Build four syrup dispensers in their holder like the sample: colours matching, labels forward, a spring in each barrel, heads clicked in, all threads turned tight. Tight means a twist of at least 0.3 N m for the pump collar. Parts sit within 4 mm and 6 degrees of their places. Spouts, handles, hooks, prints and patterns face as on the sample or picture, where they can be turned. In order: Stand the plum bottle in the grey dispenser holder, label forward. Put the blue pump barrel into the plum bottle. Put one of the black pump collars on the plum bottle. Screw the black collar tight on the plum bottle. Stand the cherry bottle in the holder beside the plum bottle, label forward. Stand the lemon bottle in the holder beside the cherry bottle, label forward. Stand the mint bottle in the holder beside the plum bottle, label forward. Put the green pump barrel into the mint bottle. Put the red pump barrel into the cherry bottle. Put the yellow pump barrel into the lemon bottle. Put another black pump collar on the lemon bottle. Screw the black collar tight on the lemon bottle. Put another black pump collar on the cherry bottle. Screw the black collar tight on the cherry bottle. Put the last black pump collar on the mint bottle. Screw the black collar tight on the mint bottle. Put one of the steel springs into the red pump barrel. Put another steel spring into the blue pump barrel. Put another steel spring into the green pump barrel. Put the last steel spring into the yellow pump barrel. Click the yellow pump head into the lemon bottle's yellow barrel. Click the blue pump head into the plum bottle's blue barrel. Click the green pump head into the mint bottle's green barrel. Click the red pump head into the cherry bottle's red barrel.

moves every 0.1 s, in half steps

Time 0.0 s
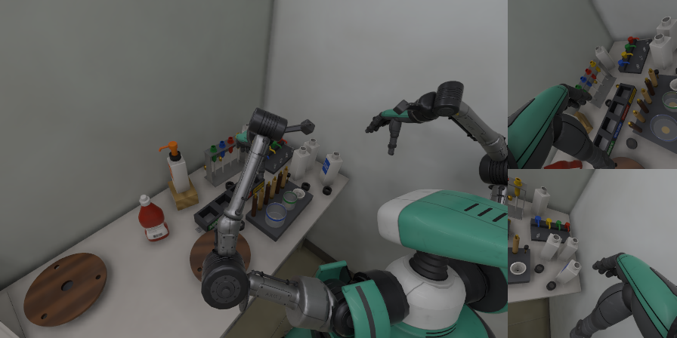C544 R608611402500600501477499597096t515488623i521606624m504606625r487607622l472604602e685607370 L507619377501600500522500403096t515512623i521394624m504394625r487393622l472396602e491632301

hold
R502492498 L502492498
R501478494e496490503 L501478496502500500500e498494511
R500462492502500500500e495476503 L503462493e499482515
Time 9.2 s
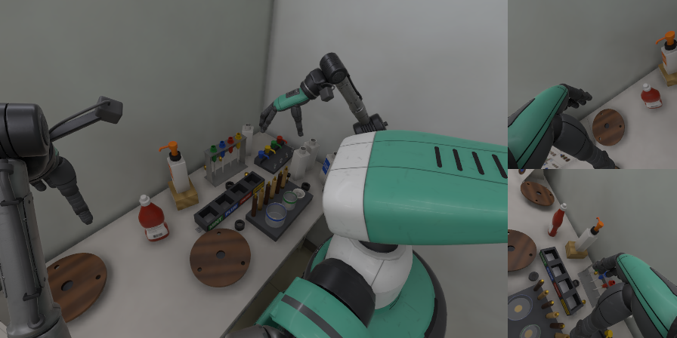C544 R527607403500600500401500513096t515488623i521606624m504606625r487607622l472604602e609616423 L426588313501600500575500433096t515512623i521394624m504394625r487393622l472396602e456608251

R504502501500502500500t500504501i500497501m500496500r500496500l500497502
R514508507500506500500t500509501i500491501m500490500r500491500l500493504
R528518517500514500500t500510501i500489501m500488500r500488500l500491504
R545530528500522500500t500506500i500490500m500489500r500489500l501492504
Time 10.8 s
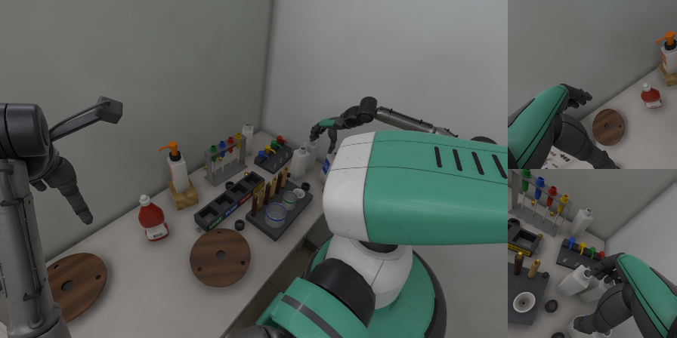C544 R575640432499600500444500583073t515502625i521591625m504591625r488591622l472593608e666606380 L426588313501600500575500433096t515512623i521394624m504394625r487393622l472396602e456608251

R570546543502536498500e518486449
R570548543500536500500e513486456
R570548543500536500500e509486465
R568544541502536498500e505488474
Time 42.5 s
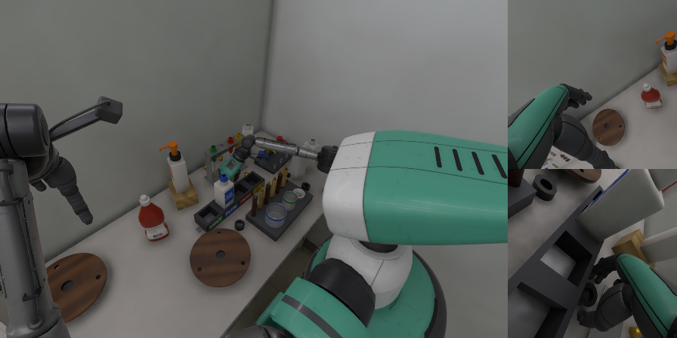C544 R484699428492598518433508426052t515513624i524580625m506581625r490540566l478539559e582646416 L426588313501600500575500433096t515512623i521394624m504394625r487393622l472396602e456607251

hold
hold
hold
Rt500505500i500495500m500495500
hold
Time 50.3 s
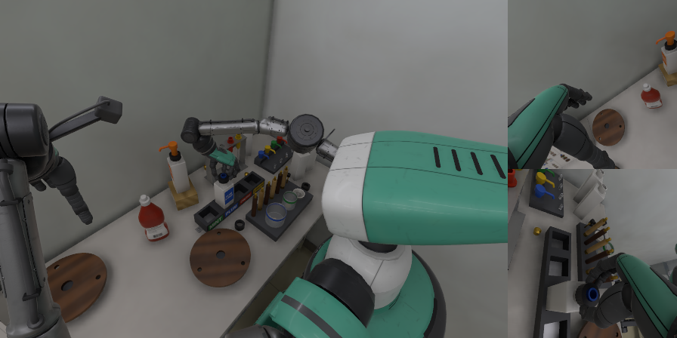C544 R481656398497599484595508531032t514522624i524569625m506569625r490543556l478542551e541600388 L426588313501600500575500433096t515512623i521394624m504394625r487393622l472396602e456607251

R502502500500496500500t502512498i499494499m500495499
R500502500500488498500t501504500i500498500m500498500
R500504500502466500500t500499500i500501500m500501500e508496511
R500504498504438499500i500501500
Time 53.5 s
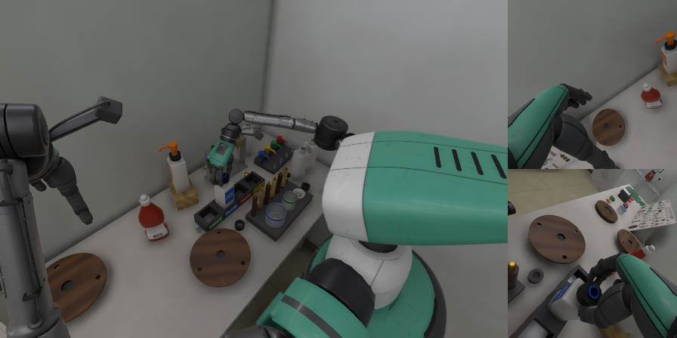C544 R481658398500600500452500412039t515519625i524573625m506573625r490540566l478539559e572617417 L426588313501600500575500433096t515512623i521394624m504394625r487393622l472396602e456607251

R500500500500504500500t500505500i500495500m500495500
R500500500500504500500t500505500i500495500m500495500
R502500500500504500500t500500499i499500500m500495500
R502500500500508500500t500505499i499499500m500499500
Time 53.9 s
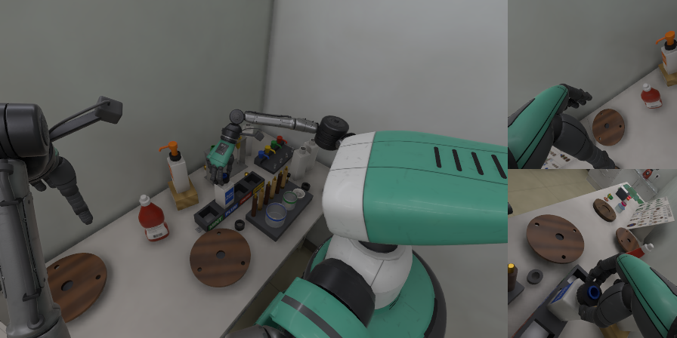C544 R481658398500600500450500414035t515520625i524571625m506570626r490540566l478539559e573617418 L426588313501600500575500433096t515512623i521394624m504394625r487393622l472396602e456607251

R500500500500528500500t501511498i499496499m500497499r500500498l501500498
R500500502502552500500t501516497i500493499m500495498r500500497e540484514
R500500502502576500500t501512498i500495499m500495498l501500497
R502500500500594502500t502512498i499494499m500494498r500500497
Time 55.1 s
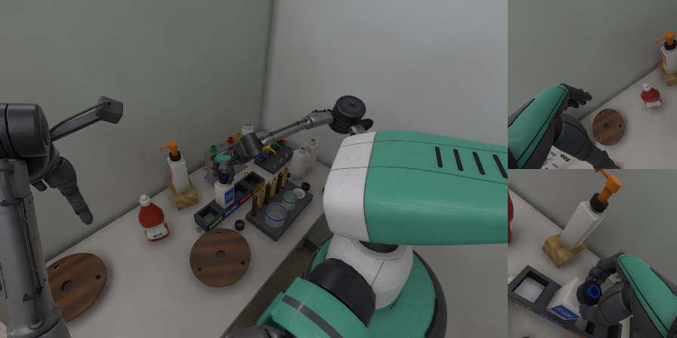C544 R482658398499600500430500571032t515522624i524570625m506570625r490541557l479540552e579599417 L426588313501600500575500433096t515512623i521394624m504394625r487393622l472396602e456607251

R498500500502606500500e416484458
R500500500500606500500
R502498500500606498500r500501499l500501499e418496448
R502500500500606498500
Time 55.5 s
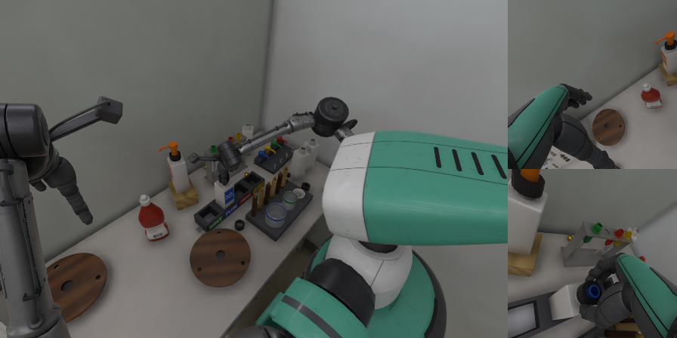C544 R482658398499600500498500600032t515522624i524570625m506570625r490542556l478542551e562597408 L426588313501600500575500433096t515512623i521394624m504394625r487393622l472396602e456607251

R500500498502606498500e423512442
R502500498500606498500e428504437
R502500498500606498500e437498433
R500498498500604500500e444504436
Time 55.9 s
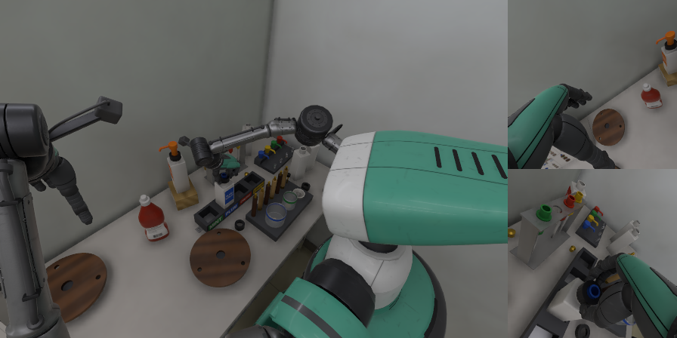C544 R482658398499600500569500573032t515523624i524570625m506570625r490542556l478542551e548598396 L426588313501600500575500433096t515512623i521394624m504394625r487393622l472396602e456607251

R500500498500596500500e454512444
R502500500500582500500t504516497i498491498r500501500e464510452
R500498500500556500500e474504463
R500498500500526500500
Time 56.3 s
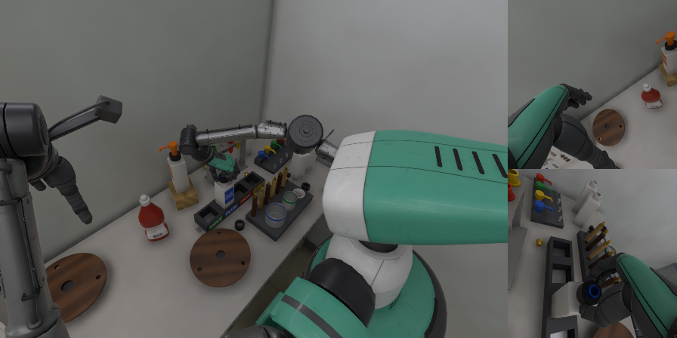C544 R482659398500600501596500529032t516522624i524570625m506569625r490543556l478542551e540599386 L426588313501600500575500433096t515512623i521394624m504394625r487393622l472396602e456607251

Rt503511497i499493498m500495498
Rt503512497
hold
Rt502514497i498492498m500494498
R502498500500498500500t501507499i499496499m500497499
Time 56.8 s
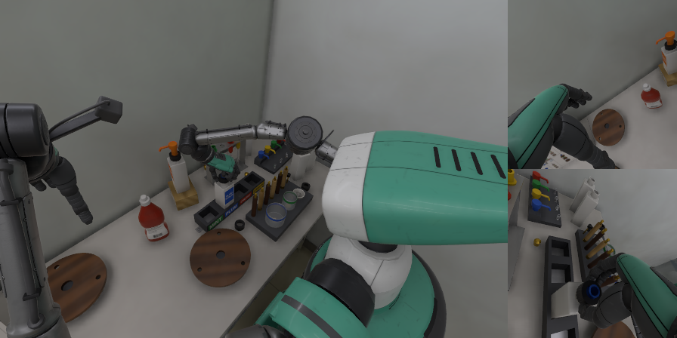C544 R482659398500600500596500529033t516522624i524570625m506569625r490543556l478542551e540600385 L426588313501600500575500433096t515512623i521394624m504394625r487393622l472396602e456607251

R502498500500494500500t499500500i501500500m500500501
R500498500500478500500t500499500i500501500m500501500e511496512
R502498500500452500500t500498500i500502500m500502500e520492529
R502498502500426500500t500498500i500502500m500502499
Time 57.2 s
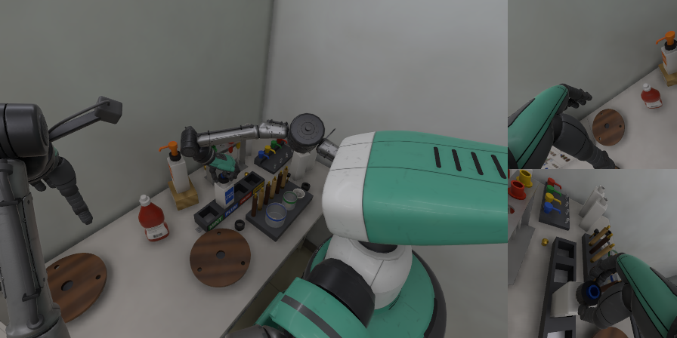C544 R482658398500600500589500545036t516520624i524572625m506571625r490543556l478542551e542598388 L426588313501600500575500433096t515512623i521394624m504394625r487393622l472396602e456608251

R500498502500404500500t500498500i500503500m500503500e543452532
R500498502500392500500t500496500i500505500m500506500r500498503l500499503
R502498500500388500500t499497500r500499503
R502498500500388500500r500498506l501498506
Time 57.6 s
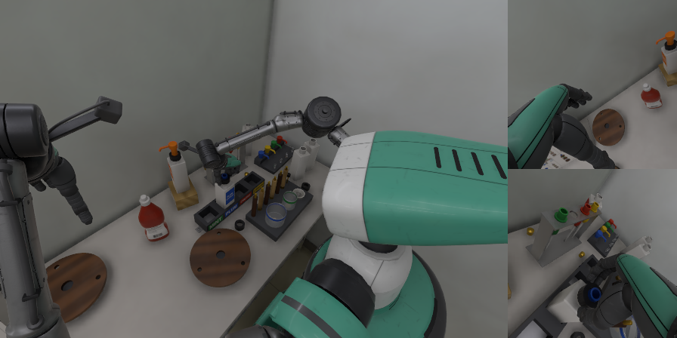C544 R482658399499600500543500590044t516517624i524576625m506576625r490542558l478541552e553589396 L426588313501600500575500433096t515512623i521394624m504394625r487393622l472396602e456607251

R502498502500388498500r500500504l500499503
R502500502500388498500r500500502l500500503e583490556
R502498500498388500500r500500502l500500502
R502498500498388500500e589512553
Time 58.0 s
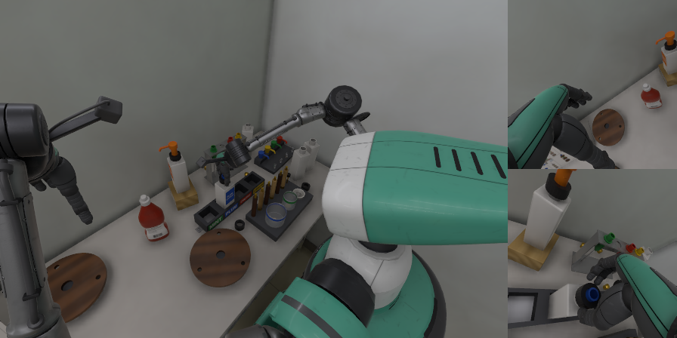C544 R482658399500600500454500589047t515516624i524578625m506578625r490541562l478540557e570587408 L426588313501600500575500433096t515512623i521394624m504394625r487393622l472396602e456607251

R500500500500388500500r500500502
R500500502500394500500r500500502l501500501e572532540
R500502502498402500500
R500502502498408500500r500499501
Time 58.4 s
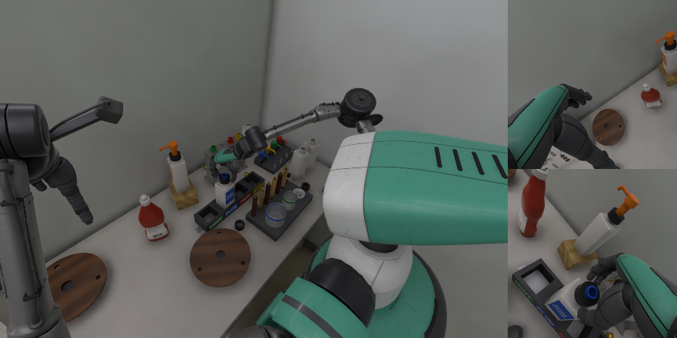C544 R482657399500600501405500530047t515516624i524578625m506578625r490541565l479540559e585593416 L426588313501600500575500433096t515512623i521394624m504394625r487393622l472396602e456607251

R498500502498412500500r500499501l500499501
R498500500498414500500
R498500500498412500500e485588517
R498502500498404498500e465600509
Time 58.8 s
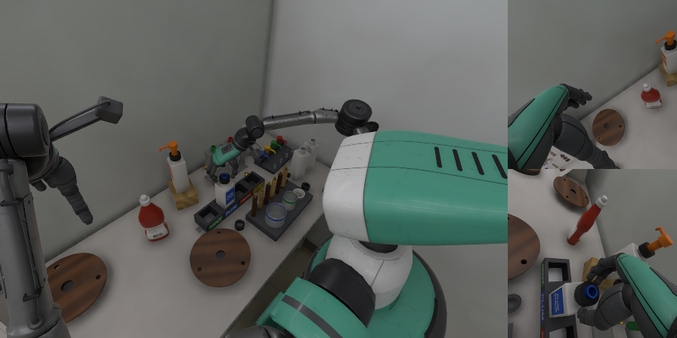C544 R482657399500600502403500475047t515516624i524578625m506578625r490540566l479539560e587606421 L426588313501600500575500433096t515512623i521394624m504394625r487393622l472396602e456607251

R501504504498402498500
R500502500498410500500
R500498498498430500500
R499498496500462500500
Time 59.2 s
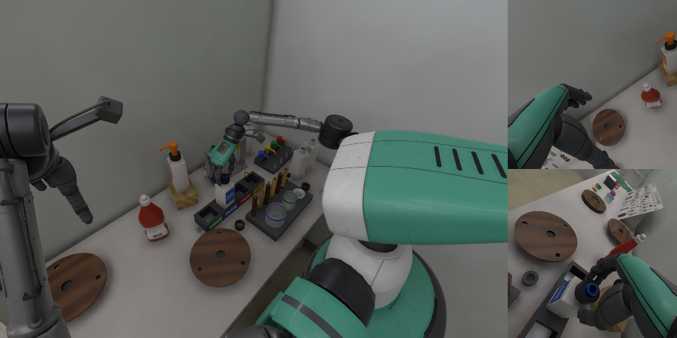C544 R481658399499600500439500421047t515516624i524578625m506578625r490540566l479539560e575617419 L426588314501600500575500433096t515512623i521394624m504394625r487393622l472396602e456607251

hold
R502502500500498500500
hold
hold
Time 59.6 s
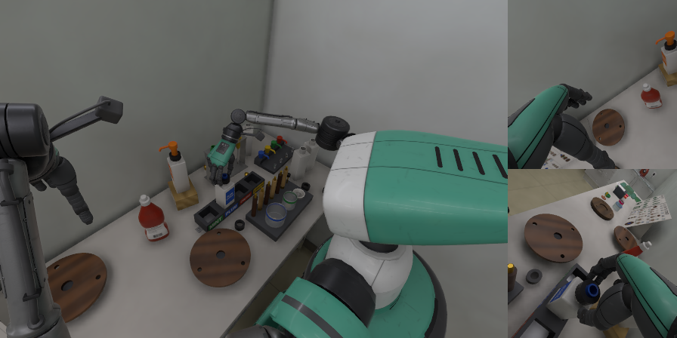C544 R482658399499600500448499415047t515516624i524578625m506578625r490540566l479539560e574618418 L426588313501600500575500433096t515512623i521394624m504394625r487393622l472396602e456607251

R500498500
Rt500501500i500499500m500499500
Rt500505500i500495500m500495500
R500500500502502500500
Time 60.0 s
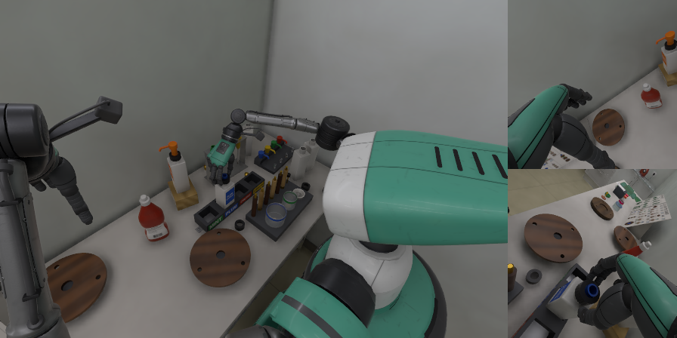C544 R481657399499600500448500415041t515518624i524575625m506575625r490540566l479539560e574618418 L426588313501600500575500433096t515512623i521394624m504394625r487393622l472396602e456607251

R500500500502504500500t500505500i500495500m500495500
R500500500500504500500t500504500i499500500m500495500
R502500502500504500500t500504500i500501500m500495500
R502500502500504500500t500504500m500495500
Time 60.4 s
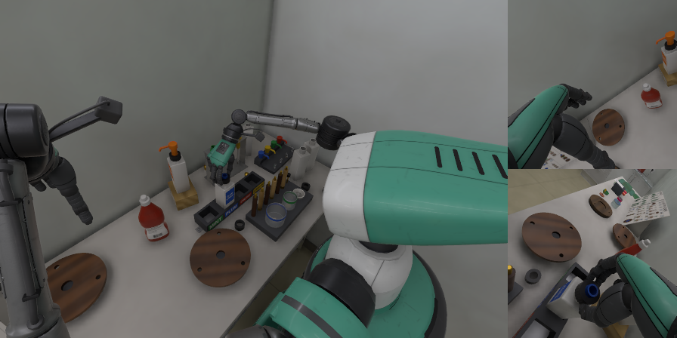C544 R482658399500600501445500416035t515522625i524574625m506570626r490540566l479539560e575617418 L426588313501600500575500433096t515512623i521394624m504394625r487393622l472396602e456607251

R502500500500520500500t500503499i500497500m500498499
R502500500500542500500t501509498i499494499m500496498r500500498l500501498e537488513
R502500502500566500500t502515496i499492498m500493497r500500497l501500497
R505500503500588502500t502515497l501501497
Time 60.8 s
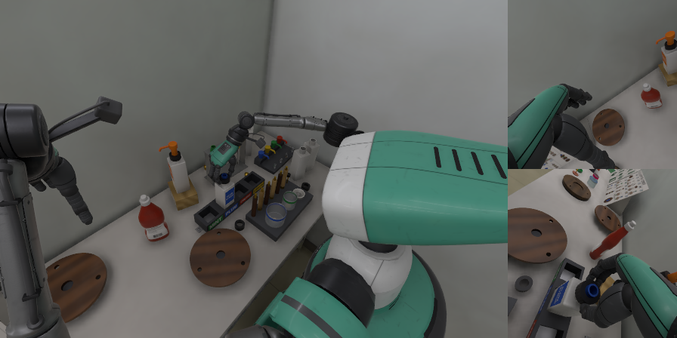C544 R482658399500600501424500435032t514523624i524572625m506569625r490540564l479539558e581615420 L426588313501600500575500433096t515512623i521394624m504394625r487393622l472396602e456607251

R504498501500598502500t502515497i499492499m500492498r500500497l501501497e555458509
R506498499500596502500r500500497
R504500497500592502500r500500497l500500498
R503500495500592500500r500500497l500500498e495476495
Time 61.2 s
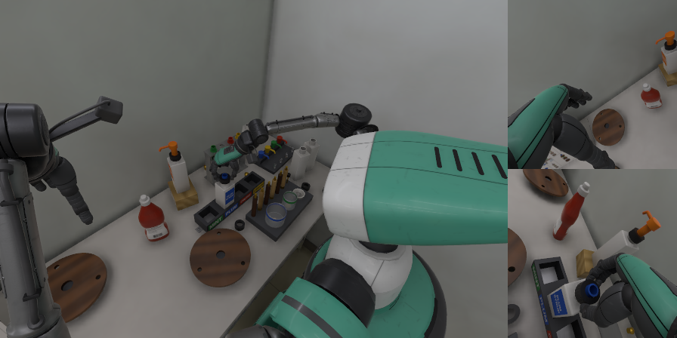C544 R483658399499600501400499506032t514524624i524572625m506569625r490540560l479540554e589607421 L426588313501600500575500433096t515512623i521394624m504394625r487393622l472396602e456607251

R504500497500596500500
R502500498500600500500r500501497l500501498
R502500498500604500500
R501500496500606500500
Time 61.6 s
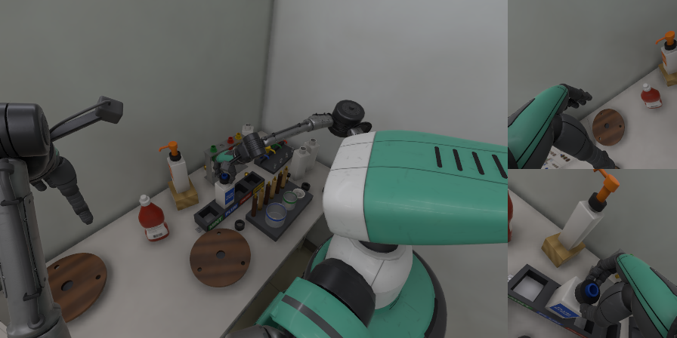C544 R483658398498600500430499571032t515524624i524572625m506569625r491541557l479541552e581603419 L426588313501600500575500433096t515512623i521394624m504394625r487393622l472396602e456607251

R499500496502606500500t503515496r499501499l500501499e408482458
R499500496502606498500e406478448
R500500498502606498500
R501500496500606498500r500501499l500500499e416484438
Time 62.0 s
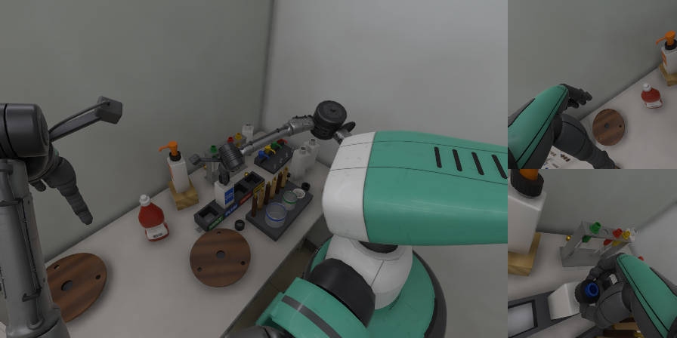C544 R483658398499600501498499600032t515524624i524572626m506569625r490542557l478542551e563600410 L426588313501600500575500433096t515512623i521394624m504394625r487393622l472396602e456607251

R501500496500606500500e421482433
R499498496502606500500e428484429
R497498496500606498500e436490429
R496498499500604500500e443504434
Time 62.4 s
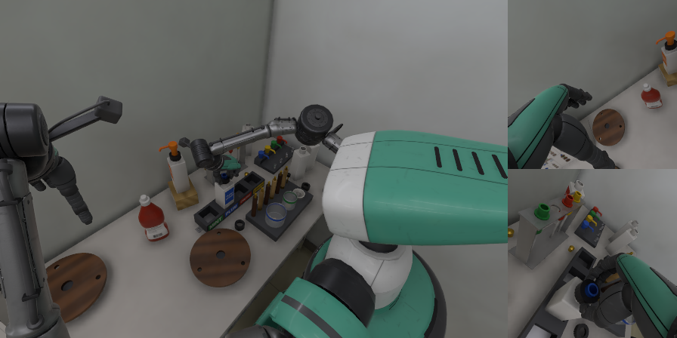C544 R482658397500600501569499573032t515524624i524572626m506569625r490542556l478542551e548597396 L426588313501600500575500433096t515512623i521394624m504394625r487393622l472396602e456607251

R498498498500600500500e449516441
R500500500500586500500e462508447
R498498500500564502500e472500455
R498496500500534502500
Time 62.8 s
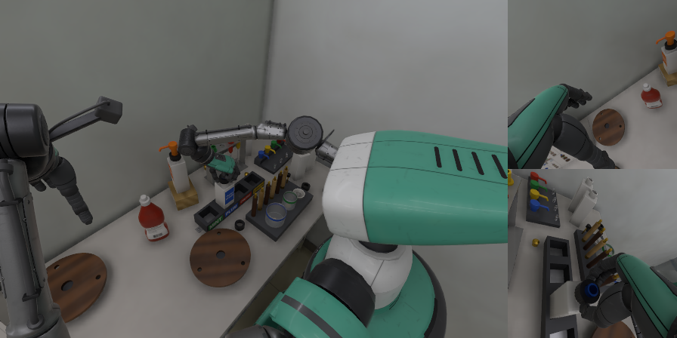C544 R482658397500600501597500525032t515524624i524572626m506569625r490542556l478542551e539599384 L426588313501600500575500433096t515512623i521394624m504394625r487393622l472396602e456607251

R500498500t502511498i499494499m500494498r500501500
Rt502510498m500495498
R500498502500500500500
R500498500
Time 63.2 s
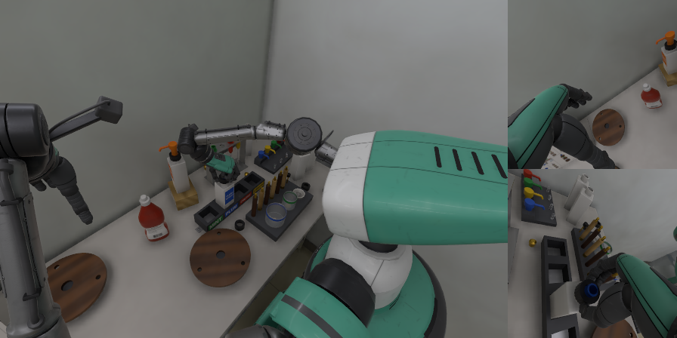C544 R482658397500600501597500523032t516523624i524572626m506569625r490543556l478542551e539599384 L426588313501600500575500433096t515512623i521394624m504394625r487393622l472396602e456607251

Rt501510498
Rt501507499i500496499m500497499
R502498500500496500500t500502500i500499500m500499500
R502498500500484500500t500499500i500501500m500501500
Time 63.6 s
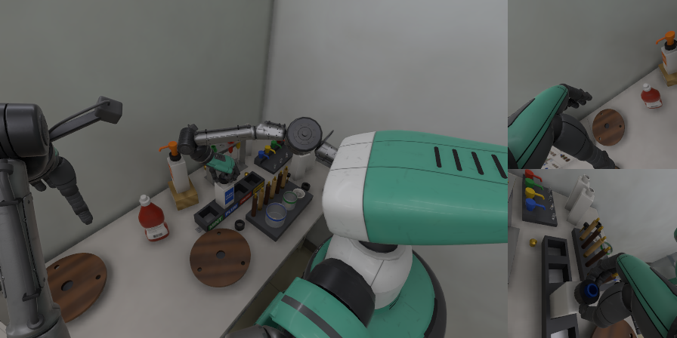C544 R482658397500600501597500526034t516522624i524573626m506569625r490543556l478542551e539599384 L426588313501600500575500433096t515512623i521394624m504394625r487393622l472396602e456607251

R502500502500460500500t500499500i500502500m500502500e517492525 Le502500500
R502500502498434500500t500498500i500502500m500502500e530488545
R502500502498410500500t500498500i500503500m500503500
R501498504500396500500t500495500i500504500m500507500r500499502l500499501
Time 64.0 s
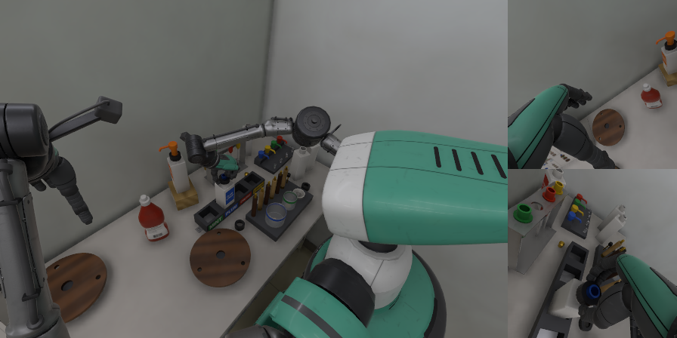C544 R482658398499600500570500571039t516520624i524576626m506573625r490543556l478542551e545595391 L426588314501600500575500433096t515512623i521394624m504394625r487393622l472396602e456607251

R502498502500390500500i500503500r500500504l501497503
R502498502500388498500m500504500r500499504l500499504
R502500502500388498500r500497504l500499503
R502500502498388498500r500498504l501500506e581482555
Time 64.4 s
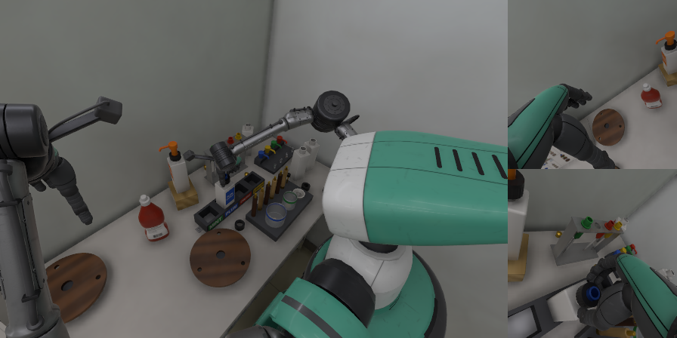C544 R482658398500600500495500600046t515516624i524578626m506578625r490541561l478540555e558588401 L426588313501600500575500433096t515512623i521394624m504394625r487393622l472396602e456607251

R502500502498390500500r500498504
R500500502500390500500r500500502e589502553
R500500502500388500500r500500502l500500501
R500500500498390500500r500500502e579528545
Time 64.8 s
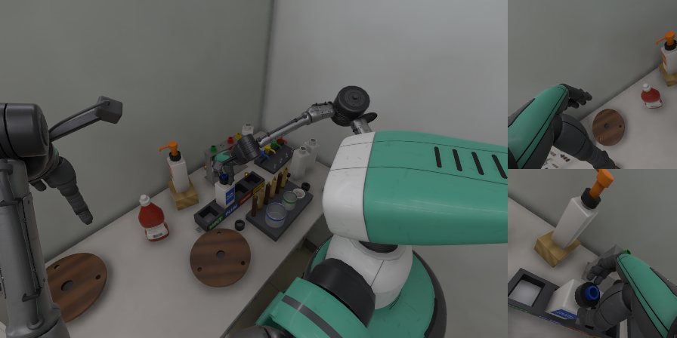C544 R482658398500600501424500565047t516516624i524578626m506578625r490540565l479539559e576589412 L426588313501600500575500433096t515512623i521394624m504394625r487393622l472396602e456607251

R500502500498398500500r500500502
R500502502498406500500
R501500504498410500500
R498500502498412500500
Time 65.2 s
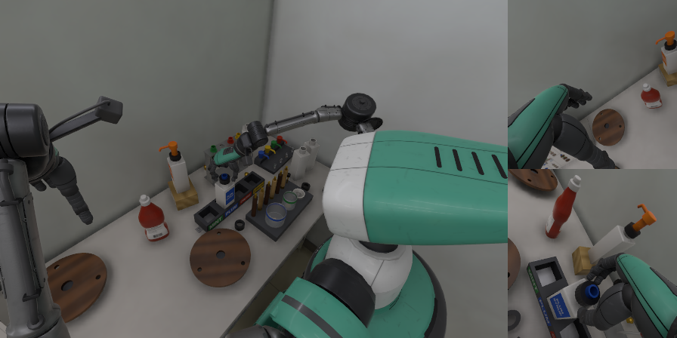C544 R482658398500600501400500509047t516516624i524578626m506578625r490540566l479539559e588597418 L426588313501600500575500433096t515512623i521394624m504394625r487393622l472396602e456607251

R498502500498414500500e500570518
R498502500498410498500e479594515
R500502502498406498500
R500502500498410500500
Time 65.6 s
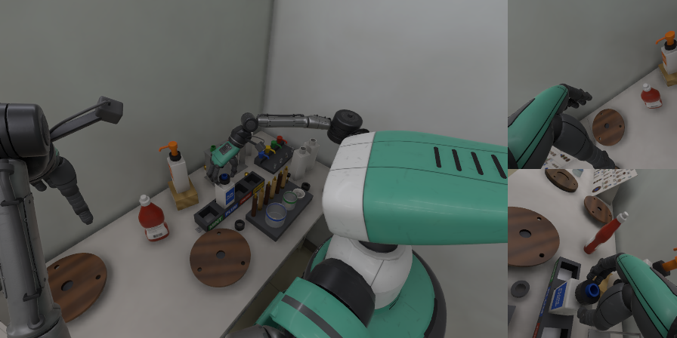C544 R482658399500600501415501447047t516516624i524578626m506578625r490540566l479539559e584613421 L426588313501600500575500433096t515512623i521394624m504394625r487393622l472396602e456607251

R500500498498422502500
R500500498500452500500
R500498500500482500500
hold
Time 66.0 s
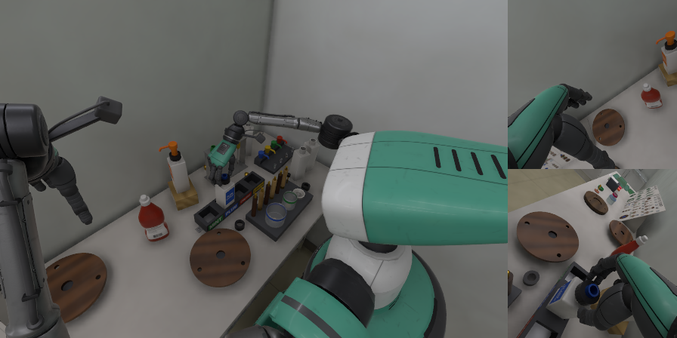C544 R482658399499600500441500419047t516516624i524578626m506578625r490540566l479539559e576617419 L426588313501600500575500433096t515512623i521394624m504394625r487393622l472396602e456607251

R502500500
Rt499502500i500497500m500498500
Rt499505500i500494500m500495500
R500500500500502500500m500495500
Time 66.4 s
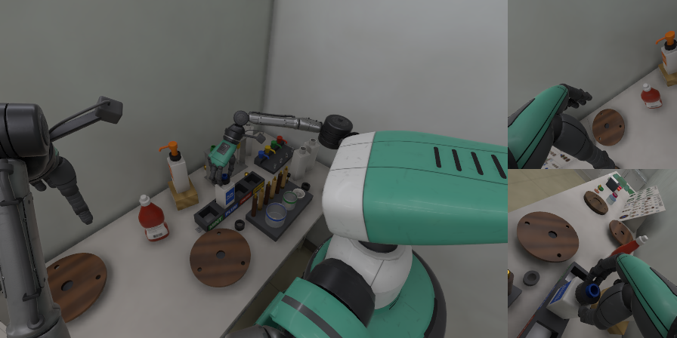C544 R482658399499600500441500420040t515519624i524574626m506575625r490540566l479539559e576617419 L426588313501600500575500433096t515512623i521394624m504394625r487393622l472396602e456607251

R500500500500504500500t500504500i500494500m500495500
Rt500504500i500494500m500495500
R502498500502504500500t500504500i500499500m500495500
R502500502500506500500t500499500m500495500
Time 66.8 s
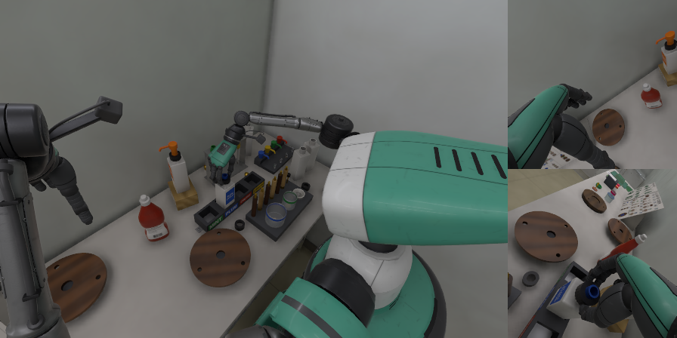C544 R482658399500600501438500421034t514521625i524572626m506570626r490540566l479539559e577617419 L426588313501600500575500433096t515512623i521394624m504394625r487393622l472396602e456607251

R500500502500524500500t501503499i499495499m500499499
R502500502500546500500t501509498i499492498m500496498r500501498l500500499
R504500499500570500500t502513497i499492498m500496498r500500497l500500497
R504500501500588500500t502514498m500495499r500500497l501500497e553462509
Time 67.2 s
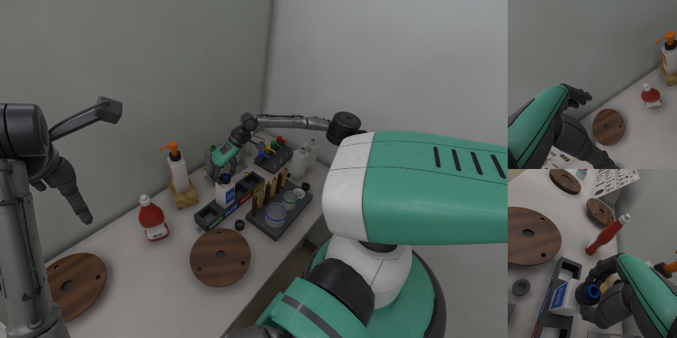C544 R482658399500600500413500451032t513522624i524570625m506568625r490540564l479539557e584615421 L426588314501600500575500433096t515512623i521394624m504394625r487393622l472396602e456607251

R504498499500594500500t503515497i499491498m500495498r500500497
R504500497502594500500t503516497i498490498m500494498r500500497l501501498
R504500497502592500500r500500497l500500498
R504500497500594500500t504515497r500500497l500500498
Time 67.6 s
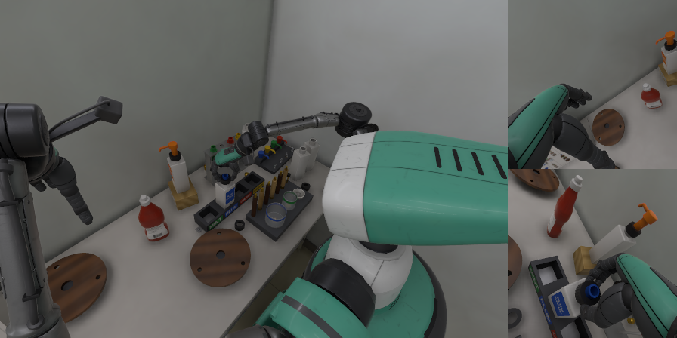C544 R483658399500600500401500516031t513523624i524570625m506568625r490540560l479540555e589606421 L426588313501600500575500433096t515512623i521394624m504394625r487393622l472396602e456607251

R502500498500596500500r500500497l500500498
R502500498502600500500e442468477
R502500498504604499500r500501498l500501498
R502500498502606500500e415476463
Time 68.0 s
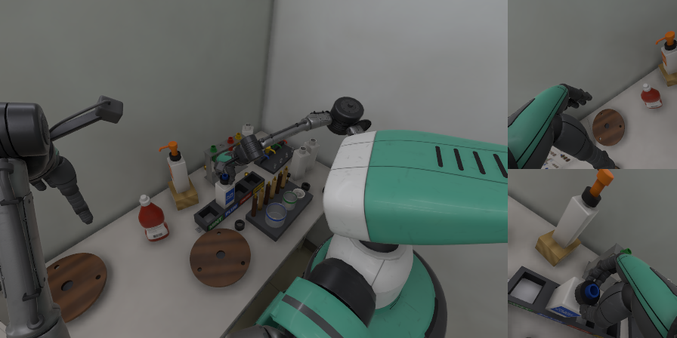C544 R483658398499600500437499578031t514523624i524570626m506568625r491541558l479540552e578600417 L426588313501600500575500433096t515512623i521394624m504394625r487393622l472396602e456607251

R500500498502606500500
R500498498502606498500r499501499l500501499e410492449
R501498496502606498500
R501498496502606498500e418492437
